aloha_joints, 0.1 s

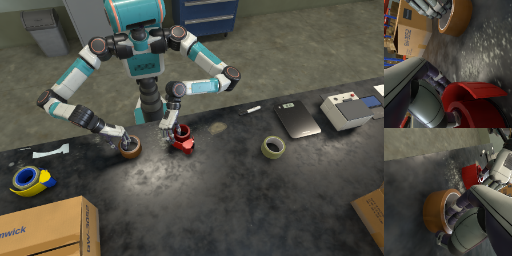R joints 62 53 -39 109 92 -80 -66, 535 -182 48, 44 0 -90, -21 97 -10, 22, tips 17 28 121, 23 65 123, 5 64 123, -12 69 119, -29 64 108. L joints 78 40 -66 123 45 -77 6, 548 58 51, 46 27 -85, -50 87 0, 42, tips 14 -17 122, 20 -75 123, 3 -75 123, -13 -73 120, -28 -70 108. Torso joints 283. Camera 1098 -22 946, -54 16 -83, 26 97 2
[1.361, 0.705, -1.157, 2.153, 0.785, -1.350, 0.110, 0.46, 0.014, -0.017, 0.122, 0.020, -0.075, 0.123, 0.003, -0.075, 0.123, -0.013, -0.073, 0.120, -0.028, -0.070, 0.108, 1.088, 0.925, -0.686, 1.906, 1.599, -1.395, -1.150, 0.23, 0.017, 0.028, 0.121, 0.023, 0.065, 0.123, 0.005, 0.064, 0.123, -0.012, 0.069, 0.119, -0.029, 0.064, 0.108, 0.283]

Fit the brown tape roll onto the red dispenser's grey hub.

[1.396, 0.706, -1.119, 2.121, 0.888, -1.355, 0.074, 0.60, 0.015, -0.011, 0.122, 0.021, -0.084, 0.123, 0.004, -0.086, 0.123, -0.013, -0.084, 0.119, -0.028, -0.083, 0.105, 1.138, 0.903, -0.682, 1.886, 1.633, -1.448, -1.166, 0.39, 0.015, 0.020, 0.121, 0.021, 0.074, 0.123, 0.004, 0.074, 0.123, -0.012, 0.082, 0.119, -0.029, 0.076, 0.107, 0.283]
